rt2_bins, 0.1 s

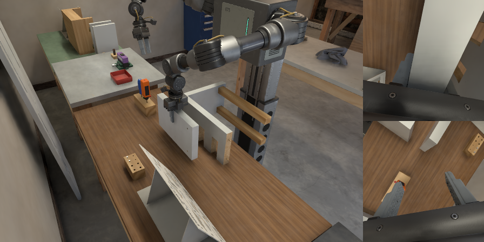R 471 -293 431, 0 37 -93, 68 68 27, 72. L 473 12 185, 0 0 -100, -100 0 0, 35. Base. Camera 998 930 937, -42 -69 -59, -85 52 -1

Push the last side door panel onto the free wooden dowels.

0 128 128 128 128 128 128 88 127 128 133 128 128 128 255 128 128 128
